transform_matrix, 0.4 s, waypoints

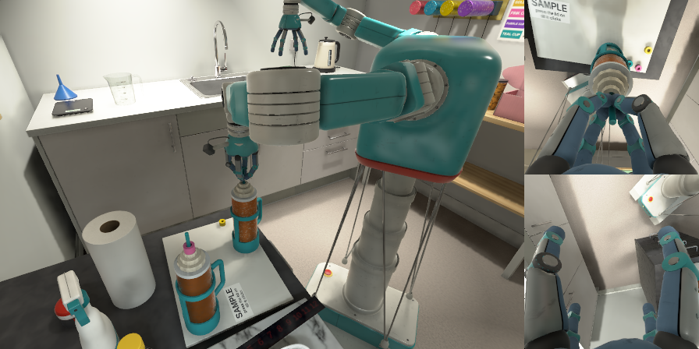R 511 -198 502, 0 0 -100, 0 100 0, 126, tips 0 -73 123, 72 0 123, 0 72 123, -72 0 123. L 366 367 269, 2 -4 -100, 94 33 0, 2, tips 0 7 123, 6 0 123, 0 -9 123, -10 0 124. Base. Camera 3 889 662, 43 -74 -53, -87 -50 0
right matrix: -1.000 0.001 -0.002 0.511 0.001 1.000 0.002 -0.198 0.002 0.002 -1.000 0.502; gripper: 0.126; thumb: 0.000 -0.073 0.123; index: 0.072 0.000 0.123; middle: 0.000 0.072 0.123; ring: -0.072 0.000 0.123
left matrix: -0.333 0.943 0.015 0.366 0.942 0.334 -0.040 0.367 -0.042 0.001 -0.999 0.269; gripper: 0.002; thumb: 0.000 0.007 0.123; index: 0.006 0.000 0.123; middle: 0.000 -0.009 0.123; ring: -0.010 0.000 0.124
base: 0.000 0.000 0.000

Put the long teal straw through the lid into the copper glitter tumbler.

right matrix: -1.000 0.001 -0.003 0.511 0.001 1.000 0.001 -0.198 0.003 0.001 -1.000 0.502
left matrix: -0.321 0.947 0.008 0.366 0.946 0.321 -0.032 0.367 -0.033 -0.003 -0.999 0.282; gripper: 0.016; thumb: 0.000 0.017 0.122; index: 0.017 0.000 0.123; middle: 0.000 -0.019 0.122; ring: -0.019 0.000 0.123
